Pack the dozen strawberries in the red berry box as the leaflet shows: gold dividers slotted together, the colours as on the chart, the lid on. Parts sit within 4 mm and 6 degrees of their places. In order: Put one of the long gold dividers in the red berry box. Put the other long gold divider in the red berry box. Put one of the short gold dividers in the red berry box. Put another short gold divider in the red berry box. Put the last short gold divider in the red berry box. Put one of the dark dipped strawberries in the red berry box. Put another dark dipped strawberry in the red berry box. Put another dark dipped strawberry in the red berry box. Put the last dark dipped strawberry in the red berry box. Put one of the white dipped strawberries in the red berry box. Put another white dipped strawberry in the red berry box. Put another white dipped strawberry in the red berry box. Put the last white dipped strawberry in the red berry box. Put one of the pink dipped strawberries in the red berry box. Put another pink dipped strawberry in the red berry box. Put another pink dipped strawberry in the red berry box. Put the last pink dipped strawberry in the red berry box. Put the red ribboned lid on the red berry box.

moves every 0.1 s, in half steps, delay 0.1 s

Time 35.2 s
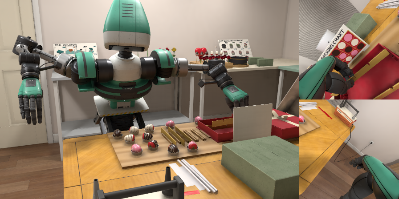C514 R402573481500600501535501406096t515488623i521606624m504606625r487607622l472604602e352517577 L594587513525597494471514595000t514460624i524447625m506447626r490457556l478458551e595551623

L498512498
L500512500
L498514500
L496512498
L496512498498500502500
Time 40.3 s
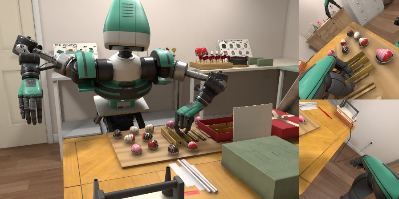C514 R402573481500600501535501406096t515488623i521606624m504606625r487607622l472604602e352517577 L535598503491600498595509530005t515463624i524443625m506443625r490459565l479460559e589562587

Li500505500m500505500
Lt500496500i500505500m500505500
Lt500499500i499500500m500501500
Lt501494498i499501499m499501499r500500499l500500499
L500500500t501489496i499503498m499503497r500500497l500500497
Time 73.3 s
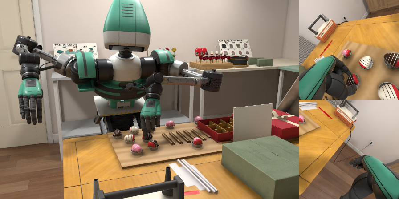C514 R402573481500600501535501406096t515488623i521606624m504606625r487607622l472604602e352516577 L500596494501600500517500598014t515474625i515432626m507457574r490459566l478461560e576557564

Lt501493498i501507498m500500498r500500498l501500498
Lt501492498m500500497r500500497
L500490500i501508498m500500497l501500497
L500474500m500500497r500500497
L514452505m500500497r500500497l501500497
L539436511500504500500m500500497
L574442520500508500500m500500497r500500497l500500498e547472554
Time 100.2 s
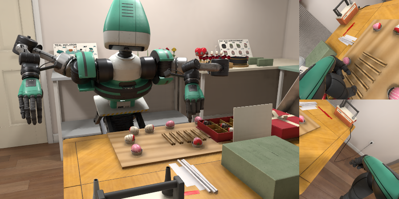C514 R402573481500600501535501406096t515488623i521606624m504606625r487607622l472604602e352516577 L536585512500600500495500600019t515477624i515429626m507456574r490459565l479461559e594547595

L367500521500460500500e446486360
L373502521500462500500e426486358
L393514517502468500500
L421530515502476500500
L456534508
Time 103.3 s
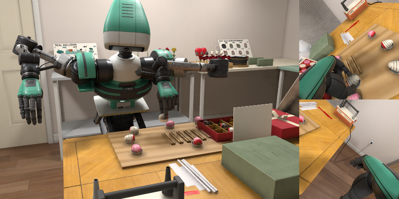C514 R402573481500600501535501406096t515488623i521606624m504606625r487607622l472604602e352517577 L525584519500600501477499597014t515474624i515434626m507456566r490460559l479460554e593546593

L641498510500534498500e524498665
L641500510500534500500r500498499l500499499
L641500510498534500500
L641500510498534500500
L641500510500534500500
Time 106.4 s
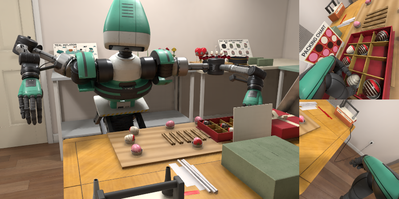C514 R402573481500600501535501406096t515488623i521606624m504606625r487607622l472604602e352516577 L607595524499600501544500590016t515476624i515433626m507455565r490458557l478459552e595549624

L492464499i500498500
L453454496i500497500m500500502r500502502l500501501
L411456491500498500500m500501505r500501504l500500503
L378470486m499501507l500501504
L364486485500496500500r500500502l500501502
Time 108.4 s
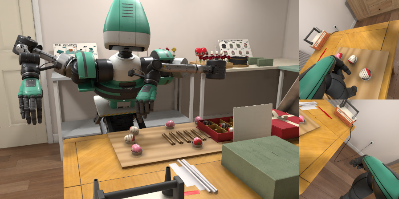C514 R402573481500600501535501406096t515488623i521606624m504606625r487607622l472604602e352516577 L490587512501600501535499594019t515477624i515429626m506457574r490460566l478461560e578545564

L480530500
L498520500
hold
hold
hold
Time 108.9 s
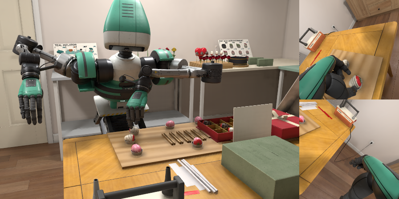C514 R402573481500600501535501406096t515488623i521606624m504606625r487607622l472604602e352516577 L486592512501600501534499594019t515477624i515429626m506457574r490460566l478461560e576547562

L500514502498506500500
L500526504498510500500
L500524504500508502500
L500508502500504500500
hold
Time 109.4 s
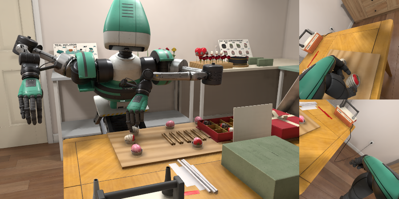C514 R402573481500600501535501406096t515488623i521606624m504606625r487607622l472604602e352516577 L486596512501600500539499592019t515477624i515429626m506457574r490460566l478461560e577550563

hold
Lt500496500i500506500
hold
Lt500496500i500506500
Lt500501500i500502499
L500500500t500496499i501506498m500500499r500500499l501500499
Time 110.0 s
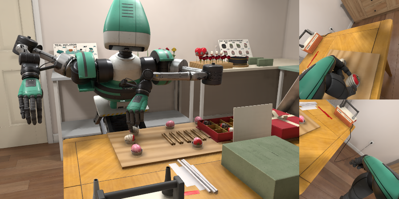C514 R402573481500600501535501406096t515488623i521606624m504606625r487607622l472604602e352516577 L486596512501600500539499592015t515475624i515433626m506457574r490460566l478461560e577550563

Lt500494499i501507498m500500497r500500497l501500497
L500486500t500493499
L500460500m500500497r500500497l501500497
L524442500m500500497r500500497l500500497
L568438500500502500500m500500497r500500497
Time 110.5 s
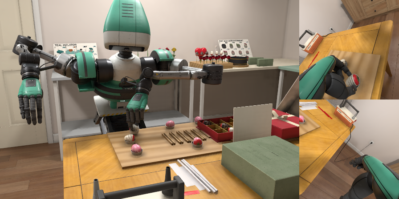C514 R402573481500600501535501406096t515488623i521606624m504606625r487607622l472604602e352516577 L486591512501600500539499592014t515474624i515434625m506456571r490460562l479461556e578547564

L610454501i501506499m500500497r500500497l500499498e566484591
L635474501500502502500t501493499m500500497r500499498e570492615
L644492500i500507498m500500497l500499499
L646500500500504500500
L646502500t501493498m500499498r499499499l500499499
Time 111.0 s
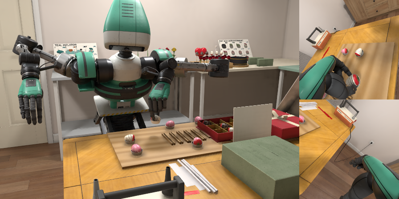C514 R402573481500600501535501406096t515488623i521606624m504606625r487607622l472604602e352516577 L516584512500600500541500591014t515474625i515435625m506456566r490459559l479460553e593546591

L644500500
L645500502502502500500
L645500502
L635502501500504498500
L618504500
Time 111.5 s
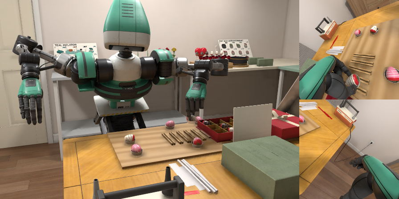C514 R402573481500600501535501406096t515488623i521606624m504606625r487607622l472604602e352516577 L552584512499600501543500590014t515474624i515435625m506455564r490459558l478459553e596548612

L586510501
L552516502
L524516500
hold
hold
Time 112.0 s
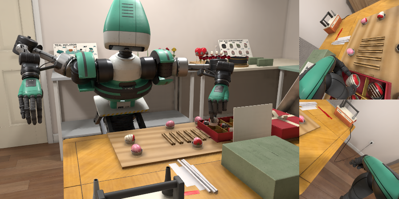C514 R402573481500600501535501406096t515488623i521606624m504606625r487607622l472604602e352516577 L568587512500600500544500590014t515474624i515435625m506455564r490459558l478459553e596549615

hold
hold
hold
L500512500
L500524502
L500532502e500498502
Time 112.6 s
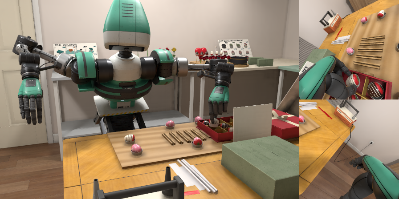C514 R402573481500600501535501406096t515488623i521606624m504606625r487607622l472604602e352516577 L568589512500600500544500590014t515474624i515435625m506455564r490459558l478459553e596549615

L500532500
L500526500
L500518502
L500508502
hold
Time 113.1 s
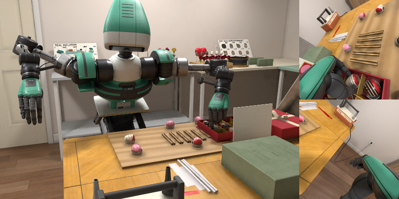C514 R402573481500600501535501406096t515488623i521606624m504606625r487607622l472604602e352517577 L568595513500600500544500590014t515474624i515434625m506455564r490459558l478459553e596549616

L500500500
hold
hold
L500498500t500496499i500503499
Lt500501500i500501500
Li500499500
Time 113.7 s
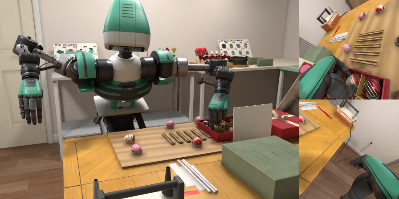C514 R402573481500600501535501406096t515488623i521606624m504606625r487607622l472604602e352517577 L568595512500600500544500590014t515474624i515434625m506455564r490459558l478459553e596549616

L500496500t500502500i500499500
L500482500t500502500i500498500
L494466499
L461454489500494500500i500498500m500500502r500500502l500501502
L422452480500488500500i500498500m500500506r500502503l501502503
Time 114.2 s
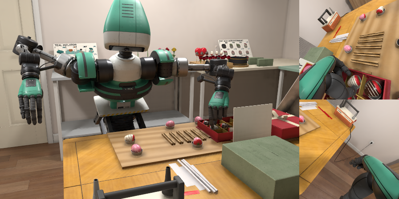C514 R402573481500600501535501406096t515488623i521606624m504606625r487607622l472604602e352517577 L567591512500600500544500590018t515477624i515432625m506455564r490459558l478459553e596548614

L389468471502482500500m500500506r501503504l501502503
L373486467500480500500m500500503r500502503l501502503
L366498463500480500500m500500502r500500502l500500502e488494409
L367498465500478500500m500500502r500500502l500500502e479490397
L367498465500478500500e466490386
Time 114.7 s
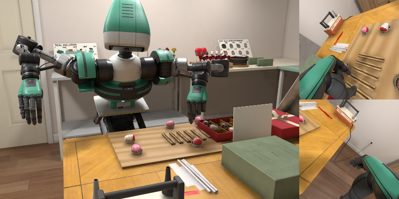C514 R402573481500600501535501406096t515488623i521606624m504606625r487607622l472604602e352516577 L538585504500600501529499596019t515477624i515429625m507456570r490461563l479462557e593547594

L365500465500478502500m500500502r500500502l500500502e454496379
L365500465498478502500r500499501e440490379
L367500465498478500500m500500502r500499501e426488380
L369498465498478500500r500499501e410486385
L373502469500480500500e403490398
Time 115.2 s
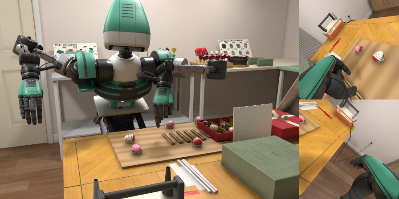C514 R402573481500600501535501406096t515488623i521606624m504606625r487607622l472604602e352517577 L505585495500600501510499600019t515477624i515429625m507456573r490460565l478461559e577544563

L391514473500482500500m500500501e409496419
L418528481500486500500
L455532490
L482530498
L498516500
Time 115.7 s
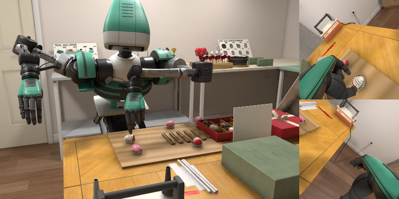C514 R402573481500600501535501406096t515488623i521606624m504606625r487607622l472604602e352516577 L484591490501600501498499600019t515477624i515429625m507456574r490460566l478461559e562546550

L500506500
hold
hold
hold
L500514502
L500528502
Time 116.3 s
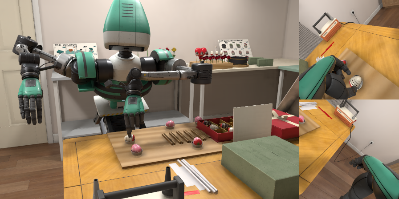C514 R402573481500600501535501406096t515488623i521606624m504606625r487607622l472604602e352516577 L484592490500600501498499600019t515477624i515429625m507456574r490460566l478461559e562547550

L500524502
hold
hold
Lt500498500i500502500
L500500500t500496500i500505500
Lt500496500
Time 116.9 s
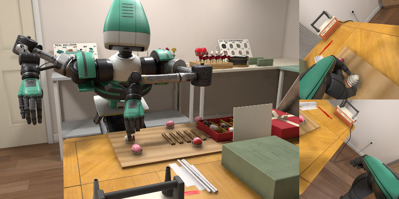C514 R402573481500600501535501406096t515488623i521606624m504606625r487607622l472604602e352516577 L484596490500600501498499600018t515476624i515430625m507456574r490460566l478461559e562548550

Lt500496500i500505500
Lt500498500i500503500
Lt500494498i501507498m500500497r500499498l501499498
L500496500r500500497
L500482500t500492498i501508498m500500497l501500497
L504462502m500500497r500500497l500500498
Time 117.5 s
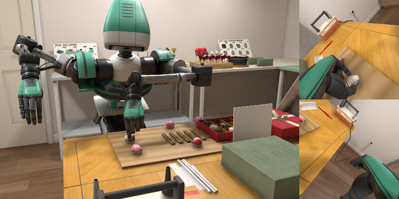C514 R402573481500600501535501406096t515488623i521606624m504606625r487607622l472604602e352516577 L484596490500600501498499600014t515474624i515434625m507456572r490460564l479461558e562548550

L527444512498504500500m500500497r500500497l500500498e526470518
L556434523498508500500t501492499m500500497r500500497l500500498
L591452536500512500500
L616480546502514500500m500500497r500499498l500499498
L629498551502516500500e600512614
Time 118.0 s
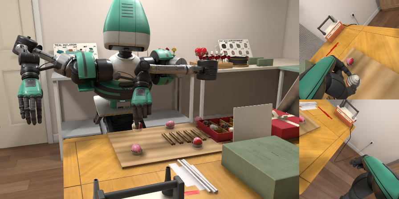C514 R402573481500600501535501406096t515488623i521606624m504606625r487607622l472604602e352516577 L497584495500600500504500600014t515474624i515434625m507456568r491460560l479461554e577544563

L629500553500516500500e589508627
L627500553500516500500m500500498r499499498l500499499e574506634
L627500553502516500500e558508638
L627500552502516500500e542506637
L629500551502516500500
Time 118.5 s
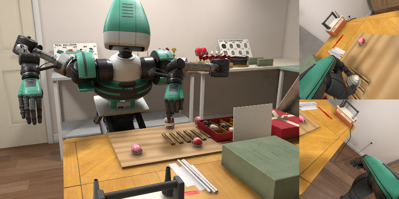C514 R402573481500600501535501406096t515488623i521606624m504606625r487607622l472604602e352516577 L529584509500600500518500598014t515474624i515434625m507456564r490458557l478459552e594546597

L627500552500516500500
L627500552500516500500
L627500552500518498500
L627498552502518498500
L627500552502516500500
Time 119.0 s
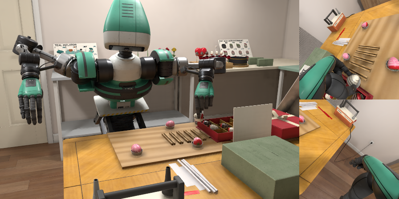C514 R402573481500600501535501406096t515488623i521606624m504606625r487607622l472604602e352516577 L561584522500600500532500595014t515474624i515434625m507456564r490458557l478459552e594546626

L623502550502516500500
L606504545500514500500
L585508535500512498500
L556512523
L531516511502504500500
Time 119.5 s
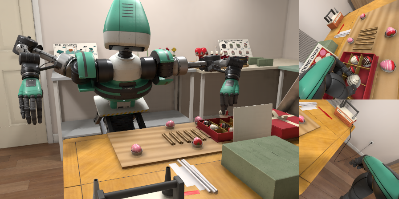C514 R402573481500600501535501406096t515488623i521606624m504606625r487607622l472604602e352516577 L587585532499600500543501590014t515474624i515434625m507456564r490458557l478459552e592546636

L510512505502502500500
hold
L500500500
hold
hold
L500512500
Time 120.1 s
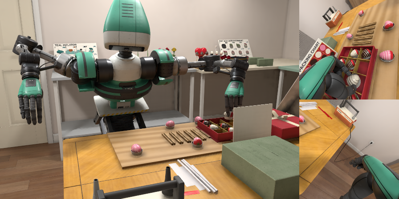C514 R402573481500600501535501406096t515488623i521606624m504606625r487607622l472604602e352516577 L590587533500600501544500590014t515474624i515434625m507456564r490458557l478459552e592546636

L500524500
L500534500
L500534500
L500526500
L500516500
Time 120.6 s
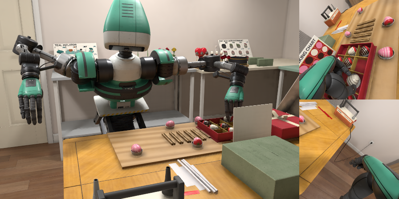C514 R402573481500600501535501406096t515488623i521606624m504606625r487607622l472604602e352516577 L590594533499600501544500590014t515474624i515434625m507456564r490458557l478459552e592546636

L498508500
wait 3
L500500502t501496499i501504499
Lt501500500i500501500
Lt500501500i500499500
L500496500t500502500i500498500
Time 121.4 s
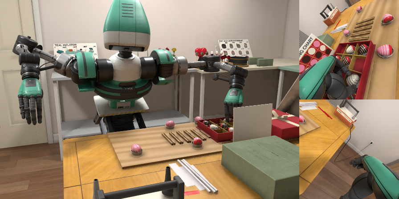C514 R402573481500600501535501406096t515488623i521606624m504606625r487607622l472604602e352516577 L590595533500600501544500590015t515475624i515433626m507456564r490458557l478459552e592546636

L500480500t500502500i500498500
L494462501500504500500t500502500i500498500
L459450512500522500500i500498500m500501504r500500502l500501502
L418452523500544500500m500500506r500500504l501502503
L390470529500560500500m499500506r500501503l501502503
